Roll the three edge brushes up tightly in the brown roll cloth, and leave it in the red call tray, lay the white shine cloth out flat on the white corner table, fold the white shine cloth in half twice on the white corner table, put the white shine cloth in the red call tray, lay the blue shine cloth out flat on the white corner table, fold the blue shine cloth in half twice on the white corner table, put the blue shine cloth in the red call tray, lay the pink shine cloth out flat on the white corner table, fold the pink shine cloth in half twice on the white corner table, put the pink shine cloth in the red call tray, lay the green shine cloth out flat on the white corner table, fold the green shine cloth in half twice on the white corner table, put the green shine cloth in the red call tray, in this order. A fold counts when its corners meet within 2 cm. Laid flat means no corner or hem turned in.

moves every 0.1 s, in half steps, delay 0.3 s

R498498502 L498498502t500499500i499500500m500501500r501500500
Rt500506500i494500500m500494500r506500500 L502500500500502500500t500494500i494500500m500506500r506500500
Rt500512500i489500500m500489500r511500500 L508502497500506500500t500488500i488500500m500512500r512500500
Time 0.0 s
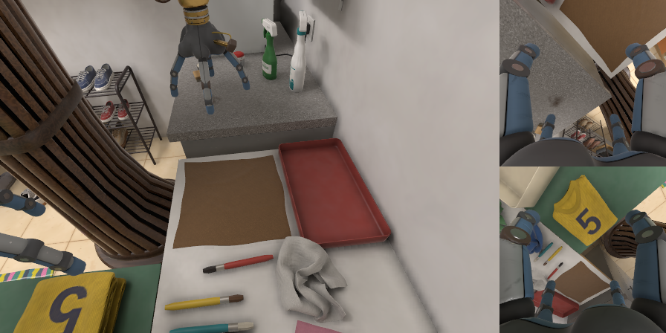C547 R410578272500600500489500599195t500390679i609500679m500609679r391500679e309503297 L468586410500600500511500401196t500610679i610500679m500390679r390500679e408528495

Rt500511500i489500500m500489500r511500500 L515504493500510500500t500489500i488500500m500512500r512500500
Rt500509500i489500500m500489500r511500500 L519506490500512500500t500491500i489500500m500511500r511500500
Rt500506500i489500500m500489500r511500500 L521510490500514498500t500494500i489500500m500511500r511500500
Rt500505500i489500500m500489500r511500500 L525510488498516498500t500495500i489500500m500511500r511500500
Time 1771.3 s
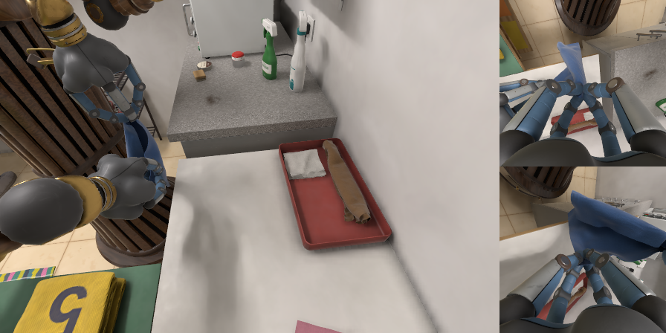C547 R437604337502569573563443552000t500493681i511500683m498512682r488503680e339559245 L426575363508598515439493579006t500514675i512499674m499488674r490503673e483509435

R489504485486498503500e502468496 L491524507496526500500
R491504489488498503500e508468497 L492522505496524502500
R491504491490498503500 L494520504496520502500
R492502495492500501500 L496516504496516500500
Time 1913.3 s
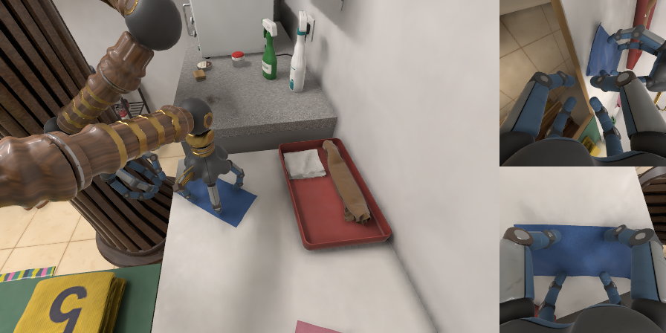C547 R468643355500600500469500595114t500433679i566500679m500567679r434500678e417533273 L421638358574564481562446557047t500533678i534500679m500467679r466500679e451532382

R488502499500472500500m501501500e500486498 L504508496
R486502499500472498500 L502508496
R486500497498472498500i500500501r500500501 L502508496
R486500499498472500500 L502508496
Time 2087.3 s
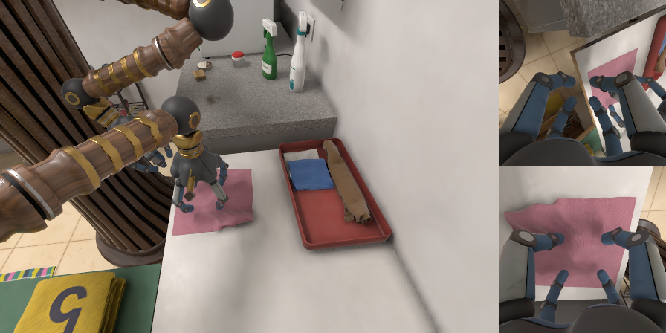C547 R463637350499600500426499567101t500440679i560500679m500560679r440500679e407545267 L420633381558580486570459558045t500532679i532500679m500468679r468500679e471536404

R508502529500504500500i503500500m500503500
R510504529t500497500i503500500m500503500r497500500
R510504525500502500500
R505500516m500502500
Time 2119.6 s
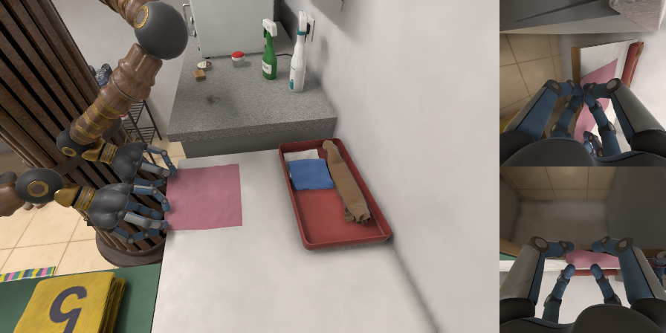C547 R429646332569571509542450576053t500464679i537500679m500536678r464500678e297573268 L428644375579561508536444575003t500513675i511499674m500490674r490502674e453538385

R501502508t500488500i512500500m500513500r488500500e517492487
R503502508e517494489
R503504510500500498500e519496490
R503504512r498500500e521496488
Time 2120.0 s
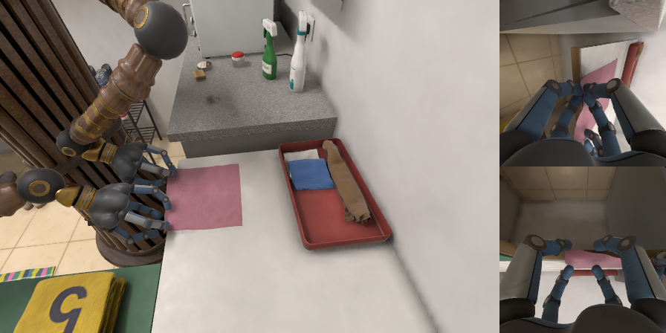C547 R429646333569571509542450575072t500454679i545500679m500546679r455500679e300573266 L428644375579561508536444575003t500513675i511499674m500490674r490502674e453538385

R503502510e519496488
R505502510e521498490
R507504507e518502495
R507502507t500499500i501500500m500501500r498500500e514504497
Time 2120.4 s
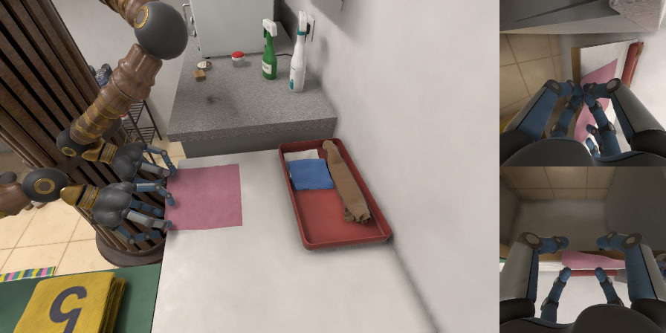C547 R430647335570571509542449575080t500451679i549500679m500550679r451500679e304572264 L428644375579561508536444575003t500513675i511499674m500490674r490502674e453538385

R509500507e514506499
R512500505t500499500i501500500r499500500e516508499
R514500505e518506497
R516500505e518508499
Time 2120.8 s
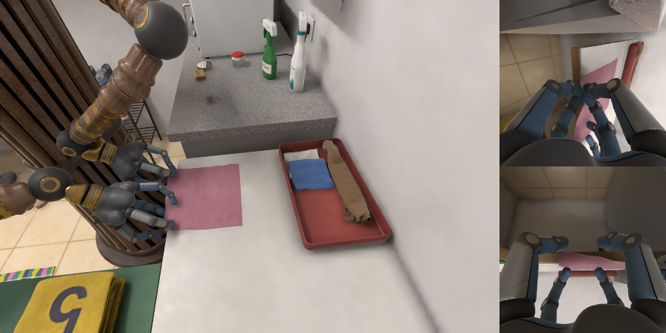C547 R432648336570571509542449575081t500450679i550500679m500550679r450500679e307573263 L428644375579561508536444575003t500513675i511499674m500490674r490502674e453538385

R516500505e520508498
R516498505e520506496
R514498503e516504497
R510498501t500502500i498500500m500498500r502500500e512502499
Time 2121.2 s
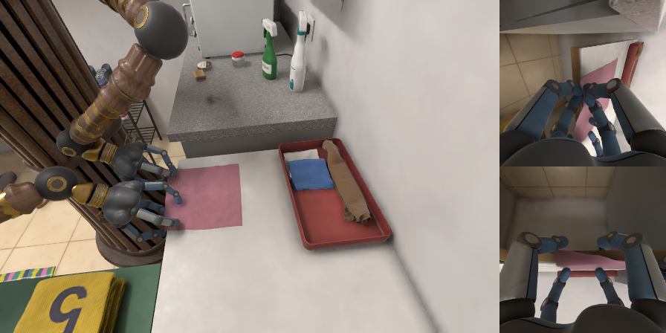C547 R435649337570571509542449575082t500450679i550500679m500551679r449500679e311575263 L428644375579561508536444575003t500513675i511499674m500490674r490502674e453538385

Rt500504499i495500499m500496499r504500499e504498498
R498496500t500502500i497500500m500498500r502500500
R496496498t500501500m500499500r501500500
R496496496t500506498i491500497m500492498r508500498
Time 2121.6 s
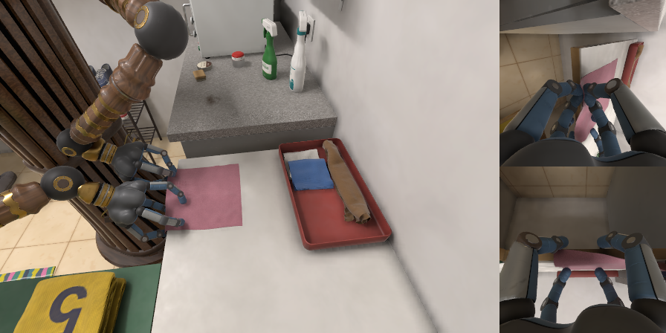C547 R438649337570571509542449575078t500451679i549500679m500549679r451500679e314576262 L428644375579561508536444575003t500513675i511499674m500490674r490502674e453538385

R496494498t500502500i498500500m500499500r501500500
R496494498t500504501i496500501m500497501r503500501
R496496498t500502501i498500501m500498501r502500501
R496496498t500504500i496500500
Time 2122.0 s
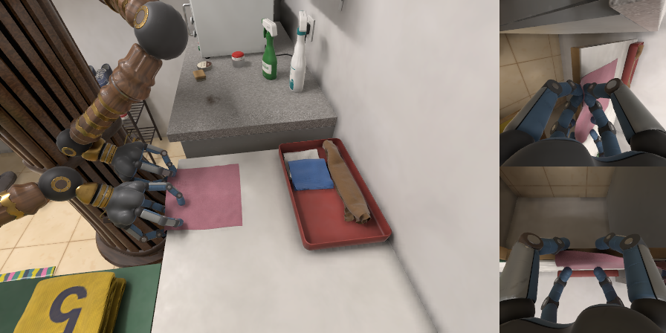C547 R437648336570571509542449575069t500456678i542500677m500544677r456500677e313575262 L428644375579561508536444575003t500513675i511499674m500490674r490502674e453538385

R496496498t500505500i496500500m500495500r505500500
R496496498t500505500i495500500m500496500r504500500
R496496498t500505500m500496500r504500500
R498496498t500505500i495500500m500495500r505500500
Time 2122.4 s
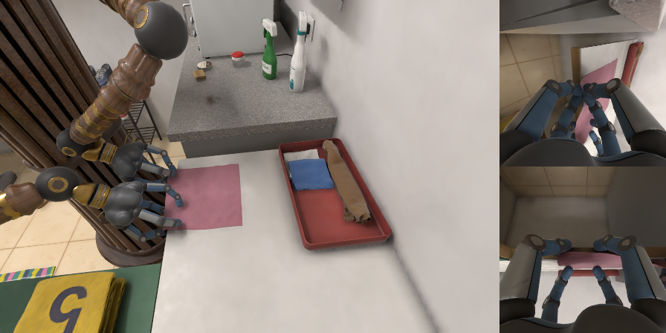C547 R437647335570571509542449575063t500459679i540500679m500542679r458500679e312573262 L428644375579561508536444575003t500513675i511499674m500490674r490502674e453538385

R498496496t500504500i495500500
R496494496t500505500i494500499m500496500r504500500
R496494498t500500499i493500499m500495500r505500500
R496494498t500499500i497501499
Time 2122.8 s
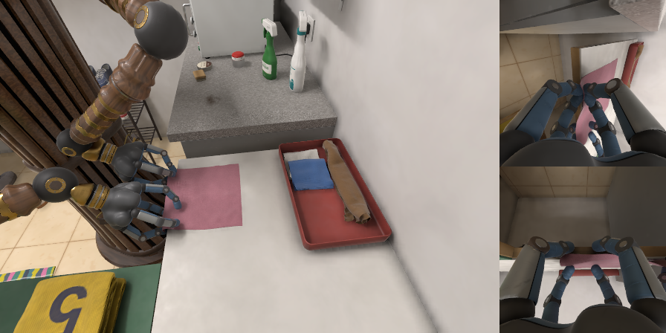C547 R436647334570571509542449575052t500465679i537500680m500537679r463500679e311572261 L428644375579561508536444575003t500513675i511499674m500490674r490502674e453538385

R496496496m500495500r505500500
R494496498m500495500r505500500
R496498500t500506498i490500497m500492497r508500497
Rt500514494i479500491m500482491r518500491
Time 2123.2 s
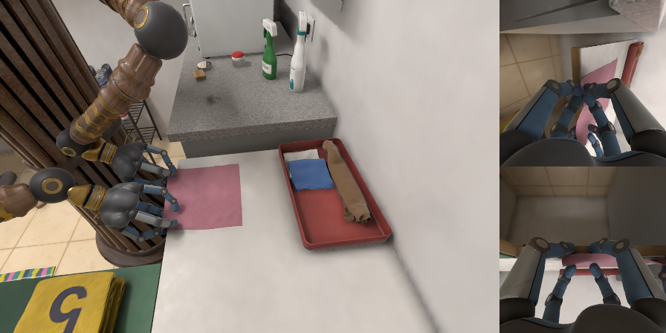C547 R435646333570571509542449575047t500466679i533500679m500532679r468500679e310571261 L428644375579561508536444575003t500513675i511499674m500490674r490502674e453538385

Rt500521490i470500484m500474485r526500485
Ri477500487m500479488r521500488
Rt500505499i490501496m500494498r506500498
Rt500497503i499502502m501502503r498500503
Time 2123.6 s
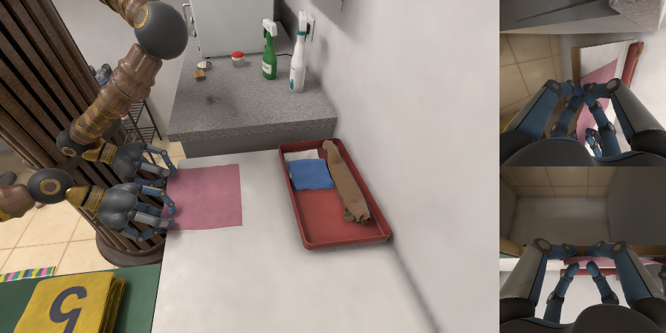C547 R435646333570571509542449575016t500479673i517499672m500515671r485500671e310570261 L428644375579561508536444575003t500513675i511499674m500490674r490502674e453538385

Rt500494504i504503504m501506505r494500505
Rt500493504i507503505m501508505r492500505
Rt500496503
Ri505502503m500503502
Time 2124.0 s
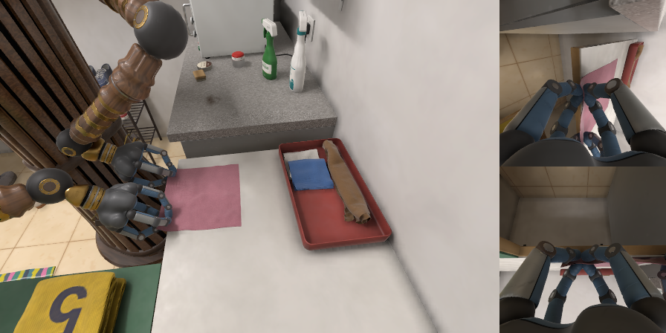C547 R435646333570571509542449575013t500481674i512497671m500514672r487499672e310570260 L428644375579561508536444575003t500513675i511499674m500490674r490502674e453538385

Ri503502502m500502501
Rt500499501i503502503m500502502r498500502
R500498500t500501500i500502501m500499500r501500500
R496494496500502498500
R493492493i498502500m500497499
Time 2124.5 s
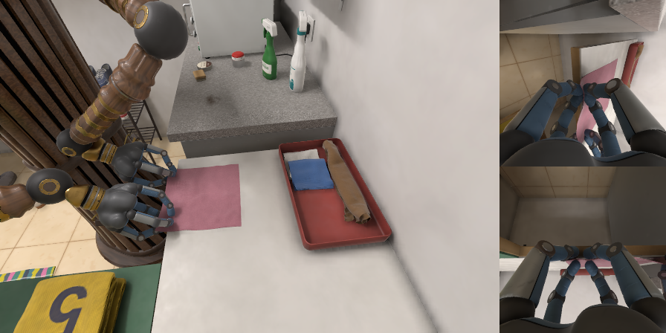C547 R435646333570571509542449575024t500476677i518497675m500520676r480499676e310570260 L428644375579561508536444575003t500513675i511499674m500490674r490502674e453538385

R494492494t500501500r502501500
R494494496t500502499i497501499m500497499r503501499
R494496496t500503499i496500499m500497499r504500499
R496496498t500504499i495500498m500496498r505500498
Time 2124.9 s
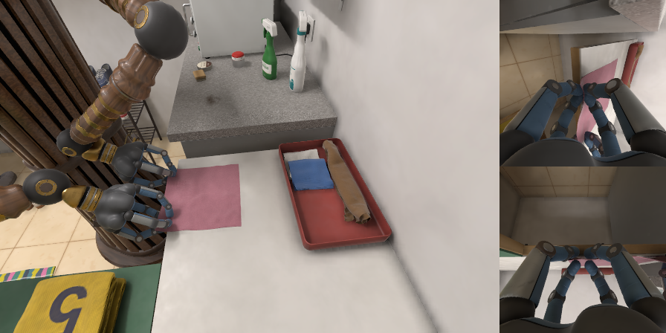C547 R434645331570570509542449575021t500478677i517500676m500518676r481500675e308568260 L428644375579561508536444575003t500513675i511499674m500490674r490502674e453538385

R496496498t500504499i495500498m500495498r505500498
R496498498t500504499i495500498m500495498r505500498
R496500498t500503499m500495498
R496500500i496501498r503500499
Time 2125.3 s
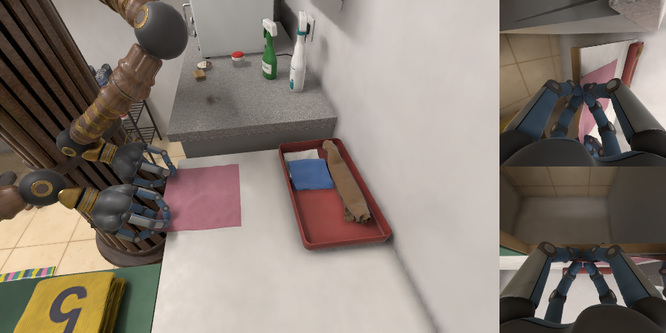C547 R433644330571570509542449575013t500482676i513500674m500515674r486500674e306567260 L428644375579561508536444575003t500513675i511499674m500490674r490502674e453538385

Rt500502499i496501498m501495498r503500499
hold
Ri496501498r503500499
hold
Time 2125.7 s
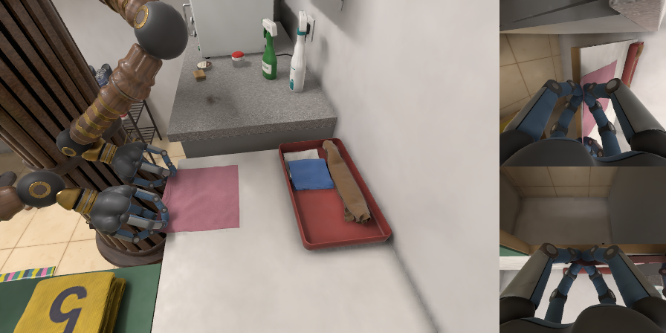C547 R432644329571570509542449575010t500484675i512499674m499513674r489500673e306566260 L428644375579561508536444575003t500513675i511499674m500490674r490502674e453538385

Ri495501498m501495498
hold
hold
Rt500502499r503500498
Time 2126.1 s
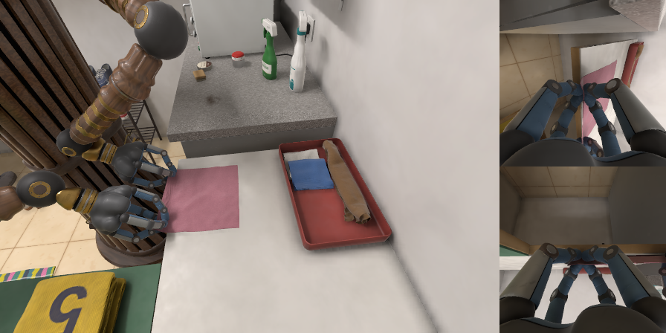C547 R432644329571570509542449575009t500484675i511499674m499513675r489500674e306566260 L428644375579561508536444575003t500513675i511499674m500490674r490502674e453538385

hold
hold
hold
hold
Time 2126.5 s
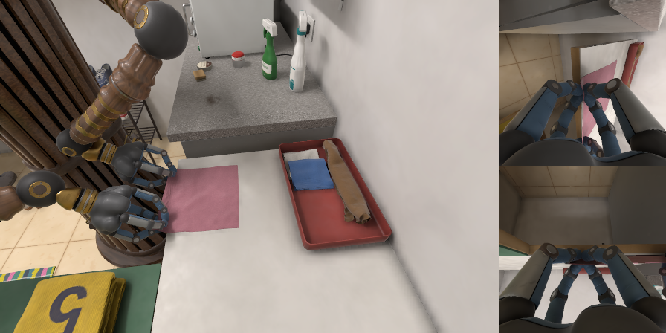C547 R432644329571570509542449575010t500484675i511498674m500513675r489500674e306566260 L428644375579561508536444575003t500513675i511499674m500490674r490502674e453538385

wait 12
R500496502 L498496502
R500492502 L500492504500500502500
R502488502 L504490504498500504500
R504488502498500502500 L506488504498500506500
R504486502498500504500 L506486502499500512500m500518488e526470518
R506484502498500504500 L510484501497500516500
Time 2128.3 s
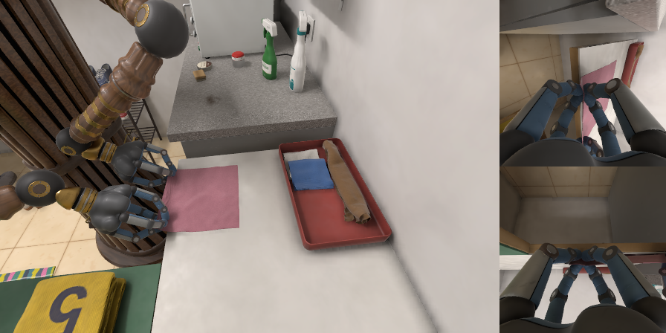C547 R433643330570570509542449575010t500484675i511498674m500513675r489501674e306566260 L428643375578562508537445575003t500513675i511499674m500490674r490502674e454536386

R506482504498502506500 L514480503497500518500
R510478503497502508500 L516478505500500522500
R520472504497500514500 L524470504500498524500
R528470504498500522500 L532466503500496526500
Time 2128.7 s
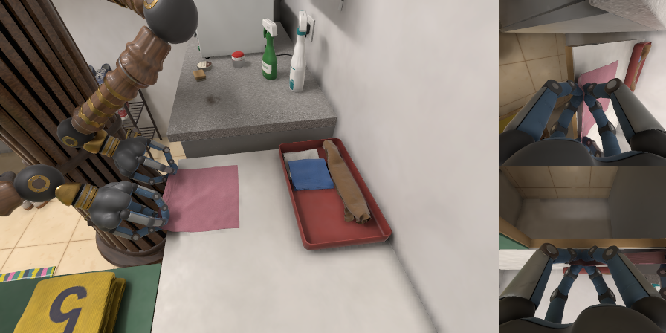C547 R434640329568573508544451575010t500484675i511498674m500513675r489501674e312563257 L430640375570571507543450576003t500513675i511499674m500490674r490502674e462529392

R532470503496500526500t500504498i493502496m500491495r506500497 L534468503500498526500
R530472504496500522500t500503499i494502497m500493496r505500498 L530472504500498522500e546454571
R516482505497500514500t500505498i492502495m500490494r507500496 L516482503501498514500e525470542
Rt500503499i494502497m501493496r504499498
